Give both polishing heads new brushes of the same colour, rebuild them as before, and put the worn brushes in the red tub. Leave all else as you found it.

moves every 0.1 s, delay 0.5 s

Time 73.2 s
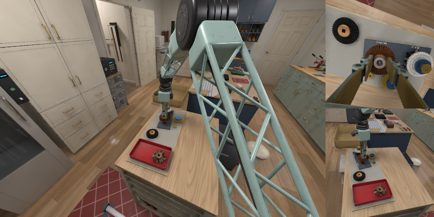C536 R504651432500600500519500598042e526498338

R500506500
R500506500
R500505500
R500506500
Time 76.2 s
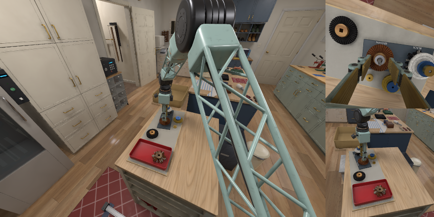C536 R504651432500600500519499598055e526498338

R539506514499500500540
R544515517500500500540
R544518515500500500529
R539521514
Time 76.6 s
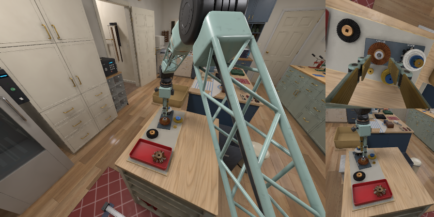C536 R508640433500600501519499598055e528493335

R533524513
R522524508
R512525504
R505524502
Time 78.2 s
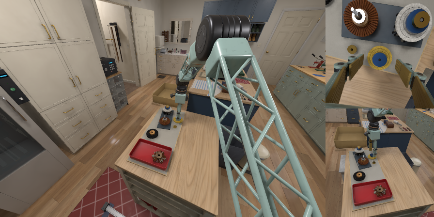C536 R536662444500600500519500598100e543507349

hold
R500500500500500500482
hold
hold
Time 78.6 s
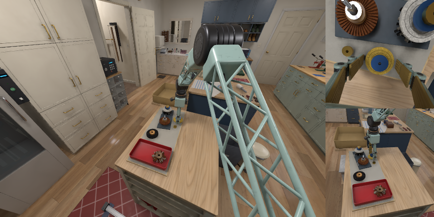C536 R536671444500600500519500598100e543512352

hold
hold
hold
R500494500500500500493
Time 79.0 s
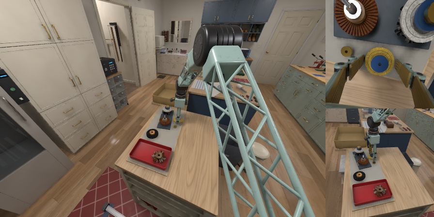C536 R536672444500600500519500598088e543513353

R500485500500500500504
R497470499
R494459498
R488456495
R481461493
R470468490
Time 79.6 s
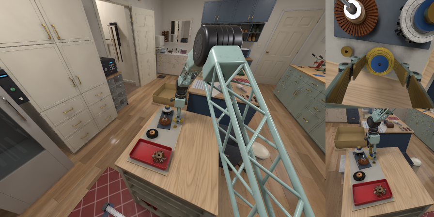C536 R536670444500600500519500598087e543511351

R461472486
R453482483
R450492481
R457499484
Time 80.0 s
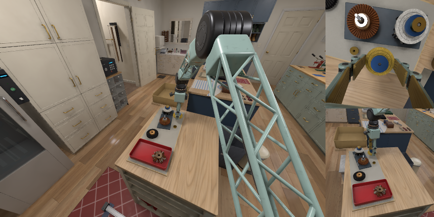C536 R533656443500600501519499598087e542504346

R468500489
R484500495
R496500498
hold
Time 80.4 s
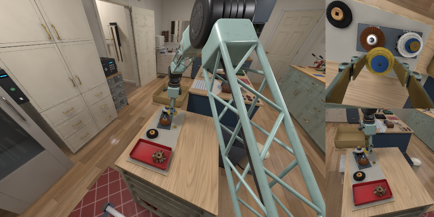C536 R515644436501600501519499598087e531495337

hold
R500500500
R500501500
R500503500
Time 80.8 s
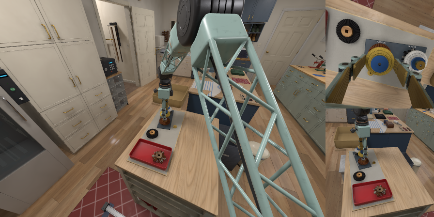C536 R504644432501600500519500598087e526495336

R500505501
R500505501
R500505500
R500505499
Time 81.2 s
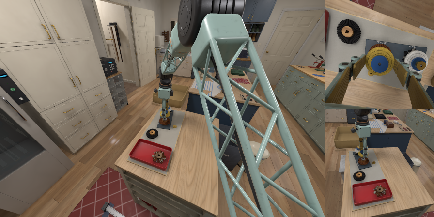C536 R504644432500600500519500598087e526495336

R500506500
R500506500
R500505500
R500505500
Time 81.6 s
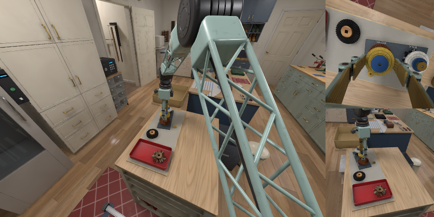C536 R504646432500600500519500598087e526496337

R500505500
R500505500
R500505500
R500505500
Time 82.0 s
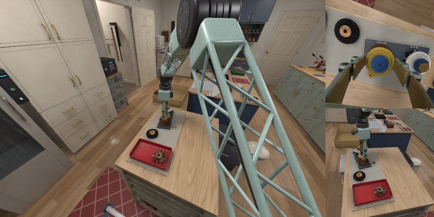C536 R504648432500600500519500598087e526497338

R500505500
R500505500
R500505500
R500506500
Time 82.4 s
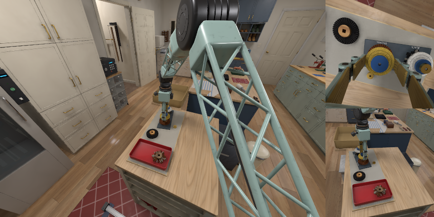C536 R504651432500600500519500598087e526498339

R500505500
R500506500
R500506500
R500505500
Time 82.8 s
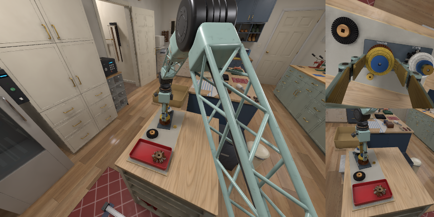C536 R504653432500600500519500598087e525499339

R500503500
hold
hold
R500500500501500500513
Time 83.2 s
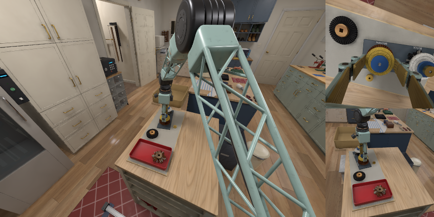C536 R504655432500600500519500598087e525500341

hold
hold
hold
hold
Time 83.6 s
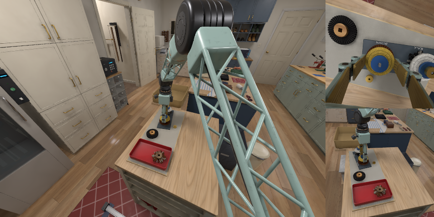C536 R504657432500600500519500598087e525501341

hold
R500490500
R500479500
R500469500
R501468499499500500500
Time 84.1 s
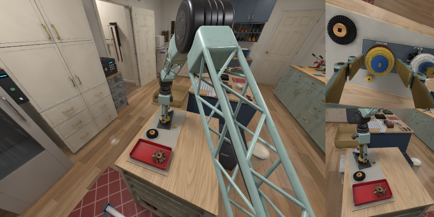C536 R504657432500600501519499598100e525500340

R507473496
R515482492499500500460
R527494486500500500460
R535503481500500500460
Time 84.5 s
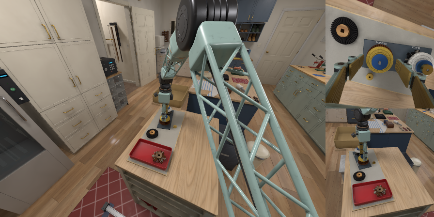C536 R504649432500600501519499598100e526497337

R538509479
R536511481499500500460
R526516486498500499468
R516523492
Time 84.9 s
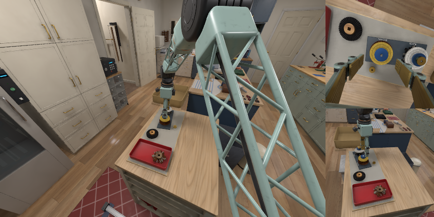C536 R510641429500600501519499598100e530490332

R507534497499500499500
R503540499
R500536500
R499525500
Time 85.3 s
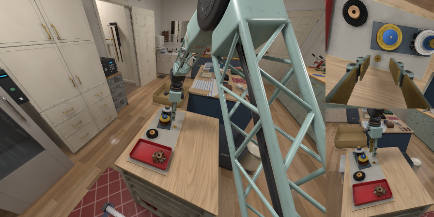C536 R524645422499600501519499598054e537487330

R500511499
R500503500
hold
hold
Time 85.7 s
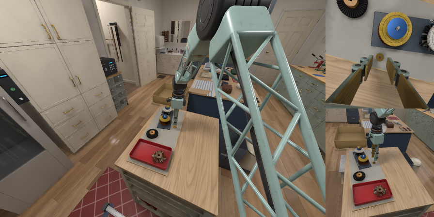C536 R527661420499600500519501598044e538494337

R500509500
R500516500
R500518500
R500512500
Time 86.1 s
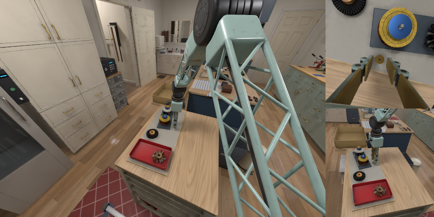C536 R526664420500600500519500598044e538495338

R500507500
R500504500
hold
R500500500500500500476
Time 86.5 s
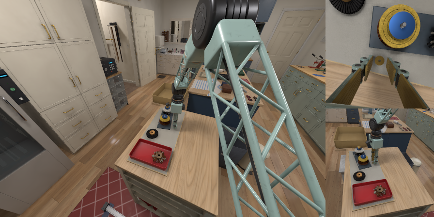C536 R526668420500600500519500598044e537497340

hold
hold
hold
hold
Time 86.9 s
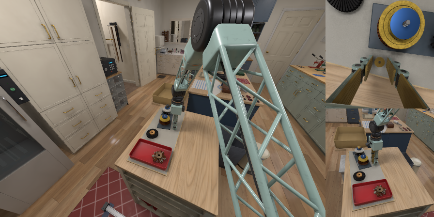C536 R526671420500600500519500598044e537499342

hold
hold
hold
R500492500
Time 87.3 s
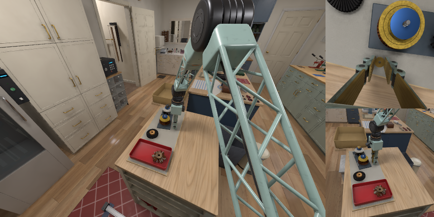C536 R526671420500600500519500598029e537499342

R500483500
R500474500500499500500
R499470500500498500500
R499473500499498500500
R499478501499497500500
R498482502499495500500
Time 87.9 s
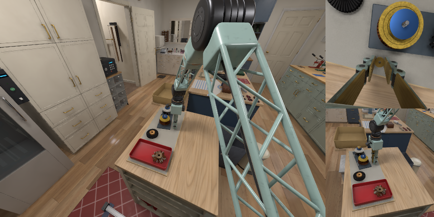C536 R526668420500600500519500598028e537497340

R497482502500493500500
R495482503500489500500
R493484504500483500500
R489486506500477500500
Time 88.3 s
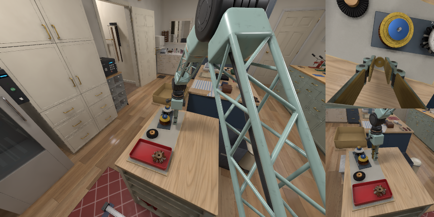C536 R526657420500600500516500599028e538492335

R487488507500472500500
R486490507500469500500
R486492507500467500500
R485494508500466500500
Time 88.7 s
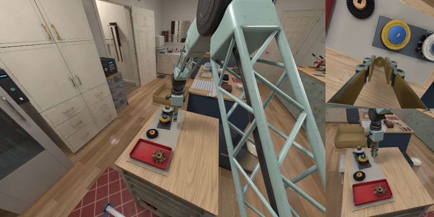C536 R524649422500600500499500600028e537489332

R484496509500464500500
R483497509501463501500
R483498509501463501500
R484499509501463501500
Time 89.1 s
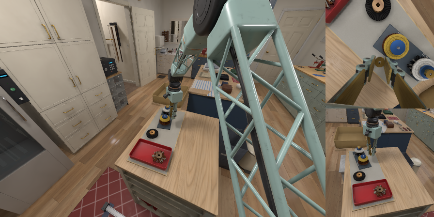C536 R518645425500600500455500589028e534489332

R484501509500463500500
R484501508500464500500
R485500508500467500500
R491499505501480501500
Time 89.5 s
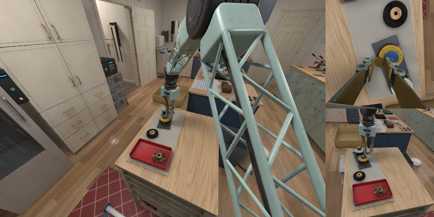C536 R511643428500600500415500553028e530491333

R498500501501493501500
hold
hold
hold
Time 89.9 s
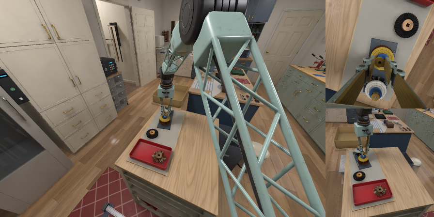C536 R505643432501600499400501503028e526495336

R500501500
R500503500
R500504500
R500505500
